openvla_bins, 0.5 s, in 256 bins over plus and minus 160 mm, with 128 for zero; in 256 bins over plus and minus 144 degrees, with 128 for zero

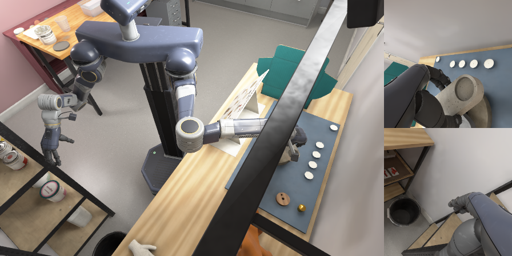R -577 110 980, 6 59 81, -22 79 -56, 96, tips 15 -12 123, 21 106 124, 4 106 125, -13 107 122, -28 104 102. L 410 74 911, 2 41 91, -98 20 -8, 49, tips 15 -13 124, 24 -76 125, 6 -77 125, -10 -42 56, -22 -42 51. Base. Camera 1021, -6 -59 -80

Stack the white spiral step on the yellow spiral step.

128 128 128 128 128 128 255 128 128 128 128 128 128 128 128 128 128 128 128 128 128 128 144 93 144 126 110 103 91 128 128 128 128 128 128 128 128 128 128 128 128 128 128 128 128 128 128
